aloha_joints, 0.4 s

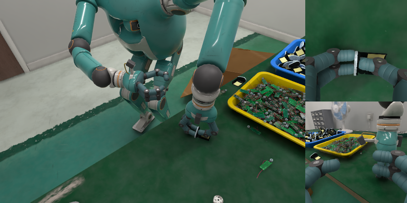R joints 93 1 -50 59 126 -40 12, 429 371 128, -27 96 -2, 96 27 -1, 46, tips 0 -32 130, 12 31 130, -12 31 131. L joints -22 135 11 83 -39 54 88, 475 501 2, -4 -6 -100, -10 99 -6, 1, tips 0 10 129, 12 -8 130, -12 -8 130. Torso joints 330. Camera 889 628 545, -60 -42 -68, -51 86 -8
[-0.383, 2.349, 0.192, 1.449, -0.680, 0.937, 1.540, 0.01, 0.000, 0.010, 0.129, 0.012, -0.008, 0.130, -0.012, -0.008, 0.130, 1.618, 0.011, -0.873, 1.031, 2.205, -0.704, 0.217, 0.36, 0.000, -0.032, 0.130, 0.012, 0.031, 0.130, -0.012, 0.031, 0.131, 0.330]

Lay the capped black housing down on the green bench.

[-0.383, 2.349, 0.193, 1.449, -0.680, 0.937, 1.540, 0.06, 0.000, 0.014, 0.129, 0.012, -0.012, 0.130, -0.012, -0.012, 0.130, 1.618, 0.011, -0.873, 1.030, 2.205, -0.704, 0.217, 0.36, 0.000, -0.032, 0.129, 0.012, 0.031, 0.130, -0.012, 0.032, 0.131, 0.330]
